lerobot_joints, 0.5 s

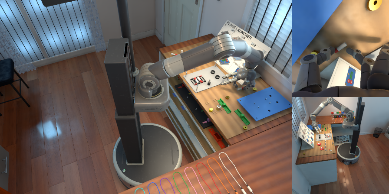R joints 6 56 34 83 -48 56 -134, 682 188 839, 3 7 -100, -91 42 0, 34, tips 0 -29 174, 30 125 157, 0 29 177, -30 126 156. Torso joints 758. Base. Camera 85 -848 1955, -5 65 -76, 100 1 -5
{"j1.pos": 6.4, "j2.pos": 56.0, "j3.pos": 33.6, "j4.pos": 82.9, "j5.pos": -47.7, "j6.pos": 56.2, "j7.pos": -134.3, "grip.pos": 23, "thumb_x.pos": 0.0, "thumb_y.pos": -28.8, "thumb_z.pos": 173.7, "index_x.pos": 30.3, "index_y.pos": 124.6, "index_z.pos": 157.1, "middle_x.pos": 0.0, "middle_y.pos": 28.8, "middle_z.pos": 177.2, "ring_x.pos": -30.3, "ring_y.pos": 125.8, "ring_z.pos": 155.6, "t1.pos": 757.6, "forward.pos": 0.0, "left.pos": 0.0, "turn_left.pos": 0.0}

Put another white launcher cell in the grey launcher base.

{"j1.pos": 6.2, "j2.pos": 56.6, "j3.pos": 33.4, "j4.pos": 82.8, "j5.pos": -47.8, "j6.pos": 55.5, "j7.pos": -133.9, "grip.pos": 22, "thumb_x.pos": 0.0, "thumb_y.pos": -28.2, "thumb_z.pos": 177.5, "index_x.pos": 30.3, "index_y.pos": 126.2, "index_z.pos": 155.6, "middle_x.pos": 0.0, "middle_y.pos": 28.4, "middle_z.pos": 179.1, "ring_x.pos": -30.3, "ring_y.pos": 125.9, "ring_z.pos": 155.5, "t1.pos": 757.6, "forward.pos": 0.0, "left.pos": 0.0, "turn_left.pos": 0.0}
